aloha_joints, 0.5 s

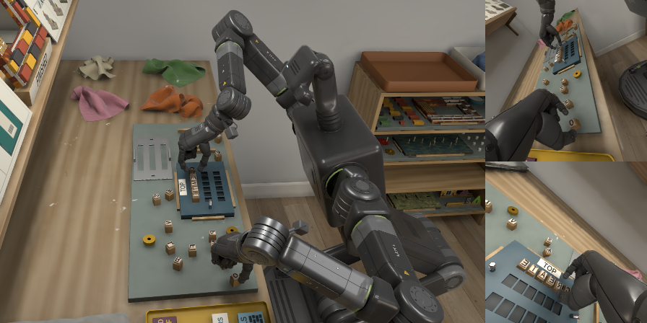R joints 152 25 -109 123 86 -74 99, 470 -40 73, 0 0 -100, 100 -2 0, 13, tips 15 27 124, 15 65 125, 7 44 64, -10 42 58, -22 41 52. L joints 112 89 -72 116 123 -80 -38, 410 333 61, 0 0 -100, -37 93 0, 18, tips 15 -23 124, 15 -70 125, 6 -43 74, -10 -40 66, -22 -39 59. Torso joints 94. Base. Camera 592 1049 894, -19 -79 -58, -98 18 8
[1.959, 1.557, -1.262, 2.018, 2.145, -1.398, -0.669, 0.19, 0.015, -0.023, 0.124, 0.015, -0.070, 0.125, 0.006, -0.043, 0.074, -0.010, -0.040, 0.066, -0.022, -0.039, 0.059, 2.653, 0.432, -1.904, 2.149, 1.499, -1.288, 1.721, 0.13, 0.015, 0.027, 0.124, 0.015, 0.065, 0.125, 0.007, 0.044, 0.064, -0.010, 0.042, 0.058, -0.022, 0.041, 0.052, 0.094, 0.000, 0.000, 0.000]

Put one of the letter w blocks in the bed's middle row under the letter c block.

[1.961, 1.557, -1.260, 2.018, 2.146, -1.399, -0.668, 0.19, 0.015, -0.023, 0.124, 0.015, -0.070, 0.125, 0.006, -0.043, 0.074, -0.010, -0.040, 0.066, -0.021, -0.039, 0.059, 2.511, 0.455, -1.824, 1.895, 1.574, -1.028, 0.985, 0.15, 0.015, 0.027, 0.124, 0.015, 0.066, 0.125, 0.007, 0.044, 0.070, -0.010, 0.041, 0.064, -0.022, 0.040, 0.058, 0.093, 0.000, 0.000, 0.000]
